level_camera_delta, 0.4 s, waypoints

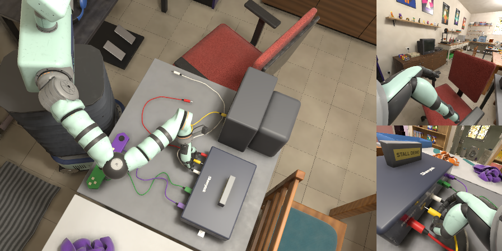R 93 1272 382, 48 87 -8, -37 12 -92, 3, tips 15 27 90, 15 48 92, 6 37 56. L -65 1069 1092, 45 65 -61, -82 3 -57, 81, tips 13 10 103, 18 -89 104, 3 -89 105. Base. Camera 1305, 5 92 39, 100 -5 0

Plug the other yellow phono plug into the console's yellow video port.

R504499498500500500498t501504498i500498499m500500500 L500500501500500499500 B500500500
